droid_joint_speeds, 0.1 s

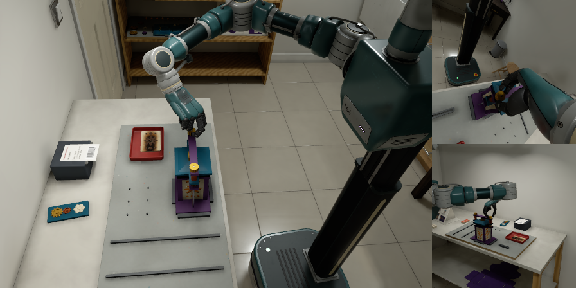R joints 92 47 -103 82 130 -85 -101, 498 -167 237, -1 1 -100, -66 75 2, 23, tips 15 27 124, 24 65 124, 6 64 124, -11 43 56, -22 42 51. Torso joints 789. Base. Camera 609 552 916, -18 -68 -71, -98 20 6

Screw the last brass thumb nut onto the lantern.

[0.02, -0.50, -0.04, -0.21, -0.47, -0.87, -1.54, 0.74, 0.000, 0.000, 0.000, -0.010, 0.029, 0.010, 0.009, 0.015, 0.006, -0.007, -0.004, 0.016, -0.005, -0.010, 0.018, 0.001, 0.000, 0.000, 0.00]
